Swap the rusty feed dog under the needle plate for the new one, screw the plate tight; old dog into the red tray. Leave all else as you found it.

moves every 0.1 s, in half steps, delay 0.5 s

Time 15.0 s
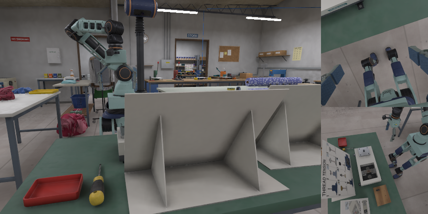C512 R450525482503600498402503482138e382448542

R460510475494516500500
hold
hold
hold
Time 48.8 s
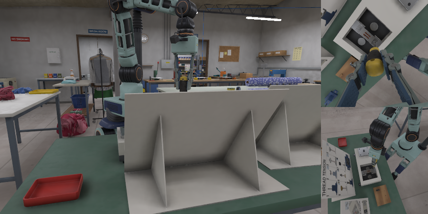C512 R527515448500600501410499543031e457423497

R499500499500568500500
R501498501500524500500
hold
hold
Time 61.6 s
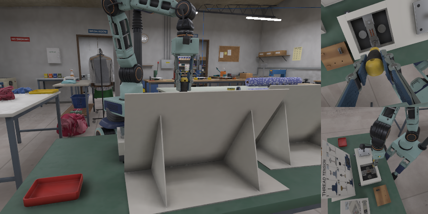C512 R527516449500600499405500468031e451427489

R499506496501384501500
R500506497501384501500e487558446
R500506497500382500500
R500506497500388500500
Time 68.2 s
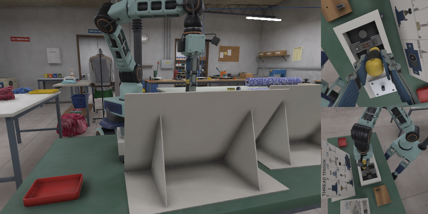C512 R532517430500600500525500403031e450451461

R500486500500482497500
R500486500500546497500
R500494500500594500500e502468520
R501498501499614501500
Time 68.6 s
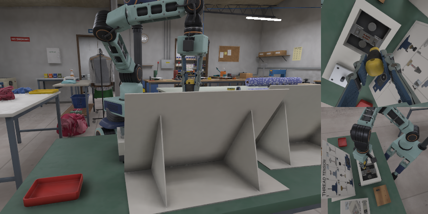C512 R532517430499600500595501470031e449461454

R500498500500618500500e505462526
R499498501500620500500
R500500500500618500500e506462527
R501500501500620500500
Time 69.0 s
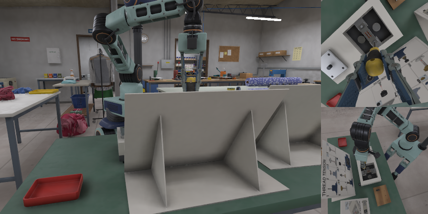C512 R532515430501600500597500475031e448460454

R501500501500618500500e512462533
R500500500499620499500
R500500500497618500500e516464534
R500498500500620500500
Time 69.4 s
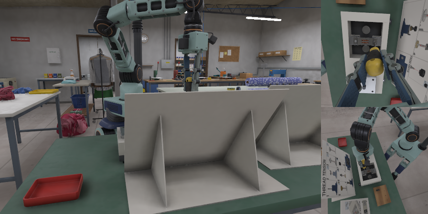C512 R532515430500600500544500410031e449452460

R501500499500618500500
R501500499500618500500e522472532
R500498500499618499500
R499498499499620499500e522476532
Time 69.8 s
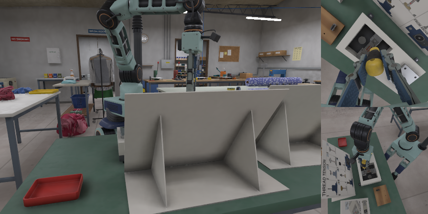C512 R532515430500600500457500410031e452443467

R500498500499620501500
R501500499499618501500e525482526
R500500500500618500500
R497500500499618499500
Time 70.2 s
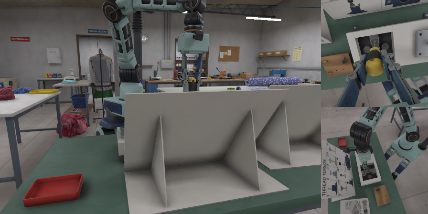C512 R532515430500600501403500477031e457436474

R499500499499620499500e521486525
R500500500499620501500
R499500499500610500500
R500498500500570500500
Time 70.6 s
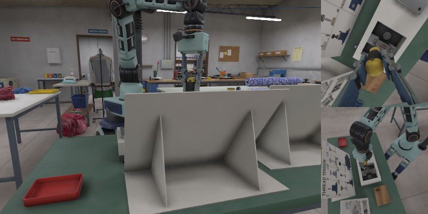C512 R532515430500600500421500562031e462432481

R499498501500526500500
hold
hold
R500508500e496504493
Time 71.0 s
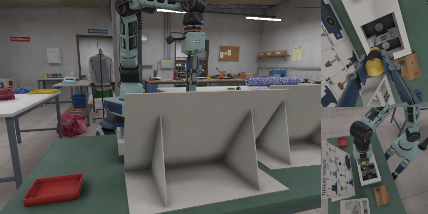C512 R532515430500600500498500600031e467429486

R500516500499492501500e495506489
R500512500500450500500
R500504500500406500500
R500504500500386500500e481512477
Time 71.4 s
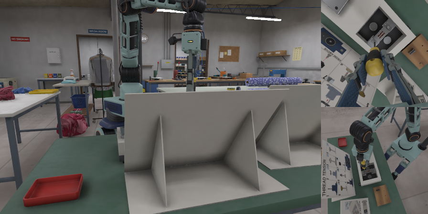C512 R532515430500600500530500595031e469428488

R500504500501378501500
R500504500503380500500
R500504500503382500500e475518471
R499504501501380499500
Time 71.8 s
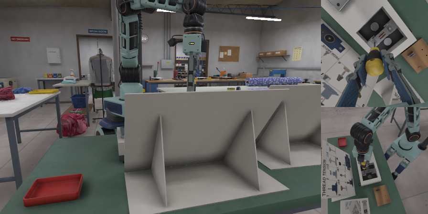C512 R532517430500600500514500599031e467429486

R499504501501380499500e471522467
R499504501503380500500
R500504500501378501500e474532461
R499504499503380500500
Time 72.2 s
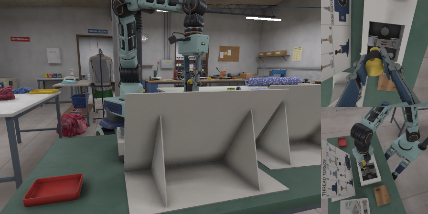C512 R532517430500600500433500575031e463431482

R499504499503380500500
R497504500501380499500e475536463
R497504500500380500500
R499504499501380499500e480544461
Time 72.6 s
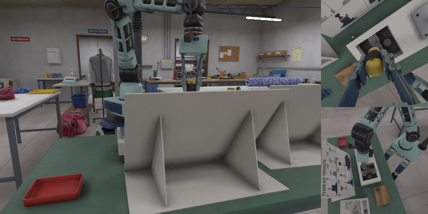C512 R532516430500600500401500484031e456437474

R500504497501380501500
R500504497501378501500e487546463
R499504499500378500500
R497504497501380499500e487544469
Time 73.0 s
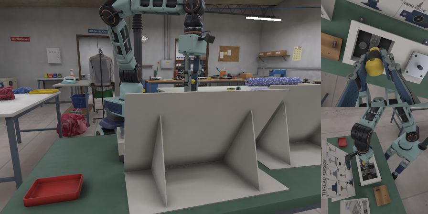C512 R532516430500600500451499413031e452444467

R500504497501380499500
R500504497500378500500e495546472
R501502499500386500500
R500494497500428500500
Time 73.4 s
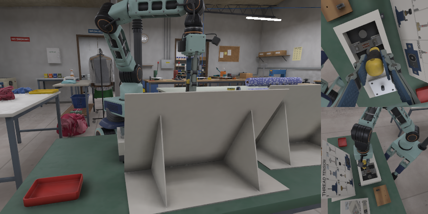C512 R532516430499600500527500404031e450451461

R500486500499482499500
R500486500499544499500e498482510
R499494501500594500500e500470517
R500500500500614500500
